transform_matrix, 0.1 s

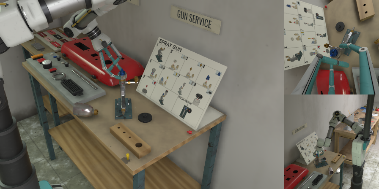R 544 -102 179, 40 -38 -83, -58 60 -56, 74, tips 0 53 154, 33 19 199, -33 19 199. Base. Camera -129 -1076 814, 53 65 -54, 78 -63 0
matrix: -0.708 -0.579 0.404 0.544 -0.706 0.596 -0.383 -0.102 -0.019 -0.556 -0.831 0.179; gripper: 0.074; thumb: 0.000 0.053 0.154; index: 0.033 0.019 0.199; middle: -0.033 0.019 0.199
base: 0.000 0.000 0.000

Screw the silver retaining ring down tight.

matrix: -0.586 -0.720 0.372 0.524 -0.807 0.482 -0.341 -0.085 0.066 -0.500 -0.863 0.200; gripper: 0.073
